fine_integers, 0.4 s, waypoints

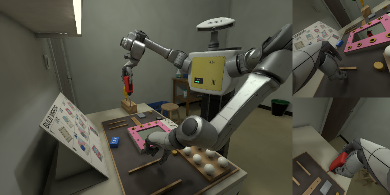R 542 -328 270, 4 0 -100, 3 -100 0, 36, tips 14 25 134, 26 76 135, 7 77 135, -12 75 131. L 714 119 49, 7 -25 -97, -27 93 -26, 27, tips 14 -21 134, 16 -81 135, 7 -47 80, -11 -43 71. Base. Camera 1000 444 426, -59 -75 -29, -77 63 -5
54235,-32814,26998,-31387,-430,-635,3559,1440,2499,13370,2595,7610,13536,712,7746,13519,-1176,7484,13114,71394,11865,4892,-4315,30512,-4017,2729,1364,-2052,13408,1608,-8128,13538,689,-4673,8049,-1070,-4338,7141,0,0,0

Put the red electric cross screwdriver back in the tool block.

49251,-41556,26770,-31304,3222,-454,2118,1843,6709,11660,2212,5143,12739,638,6385,13094,-1093,6897,12936,71399,11929,4889,-4317,30502,-4019,2712,1338,-2070,13438,1645,-8175,13518,606,-4681,8036,-1070,-4339,7221,3,4,-1
